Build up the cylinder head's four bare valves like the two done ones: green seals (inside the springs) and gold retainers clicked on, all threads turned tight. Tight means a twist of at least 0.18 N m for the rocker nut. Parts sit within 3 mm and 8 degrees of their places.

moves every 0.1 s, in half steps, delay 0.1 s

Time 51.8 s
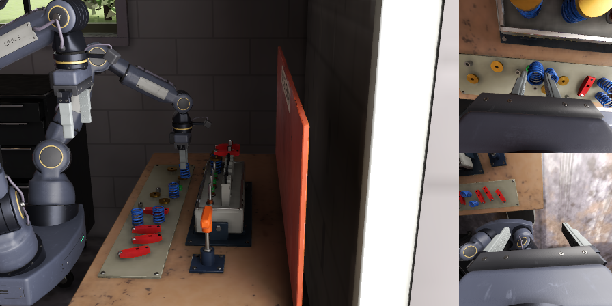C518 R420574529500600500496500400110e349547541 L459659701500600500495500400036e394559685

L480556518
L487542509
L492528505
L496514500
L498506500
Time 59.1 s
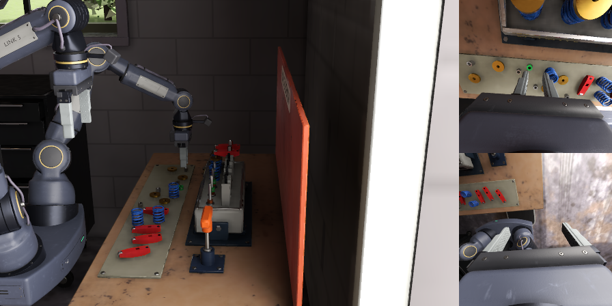C518 R420574529500600500496500400110e349547541 L460658702500600500495500400029e394559685

L485552512
L492534505
L496520500
L498510500
L500504500
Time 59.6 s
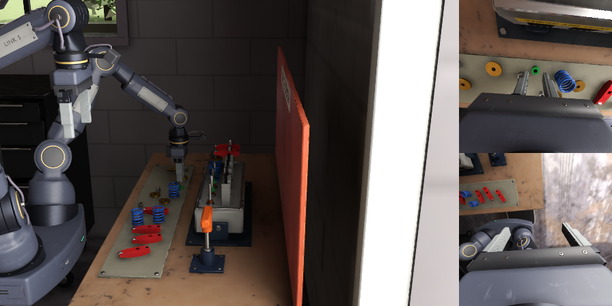C518 R420574529500600500496500400110e349547541 L456671705500600500495500400029e398563688

hold
L498498498
hold
hold
L498508498
L498520498
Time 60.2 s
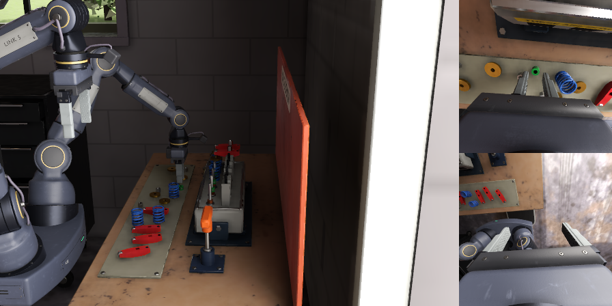C518 R420574529500600500496500400110e349547541 L457672705500600500495500400029e398563688

L498526500
L498524500
L498518498
L498512498
hold
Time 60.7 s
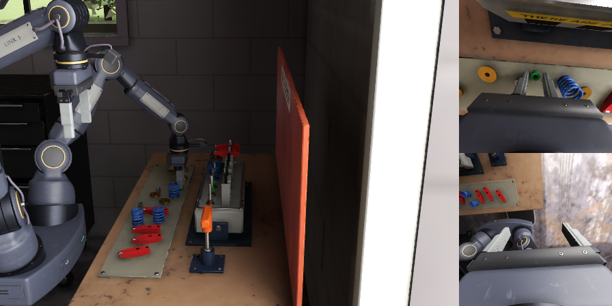C518 R420574529500600500496500400110e349547541 L456678705500600500495500400029e401565689

hold
L498498498500500500471
hold
hold
L500498500
hold
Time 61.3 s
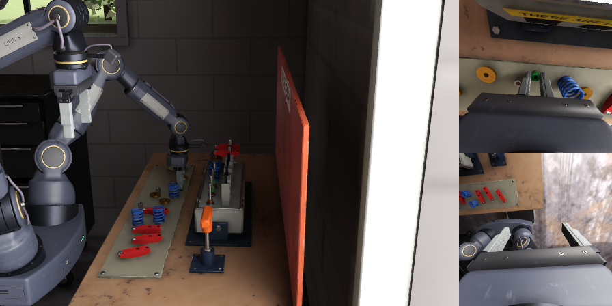C518 R420574529500600500496500400110e349547541 L456678705500600500495500400017e402565689

hold
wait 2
L498486498
L498470498
L499450494
L502436486
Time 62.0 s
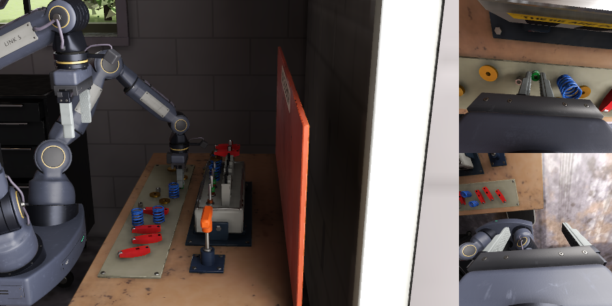C518 R420574529500600500496500400110e349547541 L457675705500600500495500400017e400564688

L508424467500496500500
L516418448500494500500
L521424433500492500500
L524430423500492500500
L525440417500492500500
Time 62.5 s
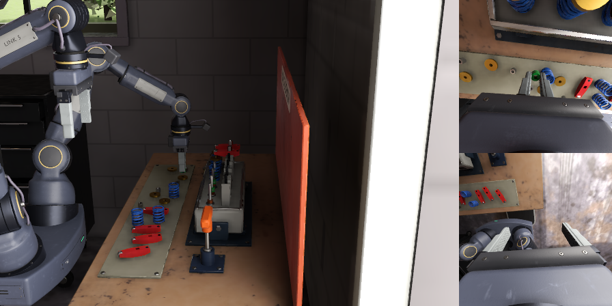C518 R420574529500600500496500400110e349547541 L460657695500600500499500400017e393558683

L527446415500492500500
L527452411500492500500
L528456408500492500500
L528462410500492500500
L530464406498494500500
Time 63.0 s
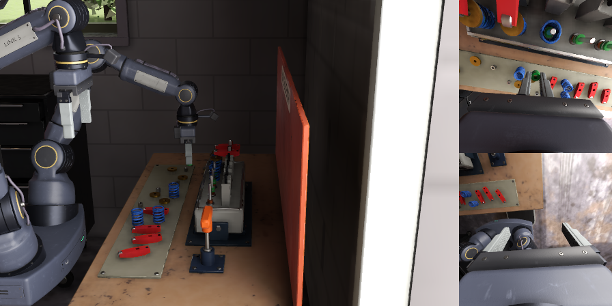C518 R420574529500600500496500400110e349547541 L468643672500600501506501400017e395556677

L530470406498494500500
L530472406500492500500
L530476404500492500500
L532480402500492498500
L531486400500492498500e544518457
